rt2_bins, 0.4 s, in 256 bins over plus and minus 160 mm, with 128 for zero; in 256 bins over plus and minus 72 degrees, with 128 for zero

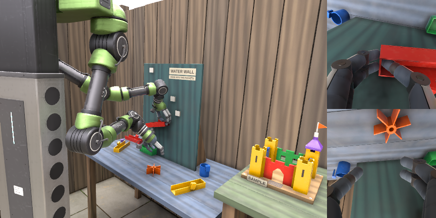R 357 -336 149, 53 -22 -82, 39 92 0, 61, tips 0 -40 146, 12 38 147, -12 38 147. L 550 -322 264, 16 -38 -91, 41 87 -29, 0, tips 0 7 145, 12 -10 146, -12 -10 146. Base. Camera -662 -720 588, 93 32 -18, 33 -94 4

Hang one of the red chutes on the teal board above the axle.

0 128 128 128 128 128 128 131 128 128 128 128 128 128 128 128 128 127 130 134 128 128 128 193 128 144 128 128 114 128 128 114 128 128 128 128
